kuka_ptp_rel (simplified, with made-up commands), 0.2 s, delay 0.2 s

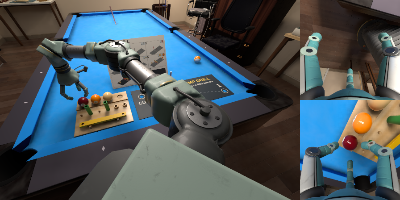R joints 90 31 -89 58 -126 109 34, 635 -278 103, 0 0 -100, -74 67 0, 63, tips 0 -40 146, 34 20 146, -34 20 147. L joints 117 52 -101 122 -106 110 -57, 396 240 225, 0 0 -100, 0 -100 0, 142, tips 0 82 147, 71 -41 147, -71 -41 147. Torso joints 285. Base. Head -60 47. Camera 66 -69 555, 34 -59 -73, -87 -50 0

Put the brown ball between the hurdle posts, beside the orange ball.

R: PTP_REL {A1 -2.41, A2 -0.17, A3 0.50, A4 -0.40, A5 -0.19, A6 -2.40, A7 0.96}
R: GRIP(63.4)
